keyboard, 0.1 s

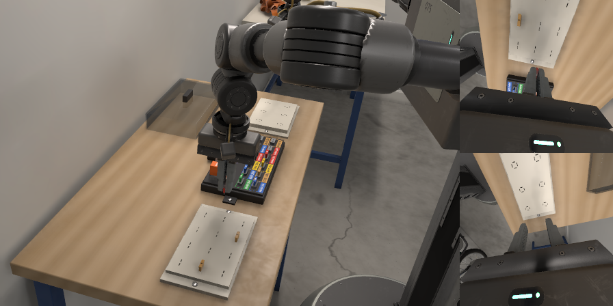R 186 488 1273, 0 100 0, -96 0 28, 38. L 29 560 768, -1 100 0, -96 0 28, 4. Camera 639, 4 53 85, 100 -7 0

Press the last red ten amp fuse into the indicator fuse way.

L> d10 w21 x4
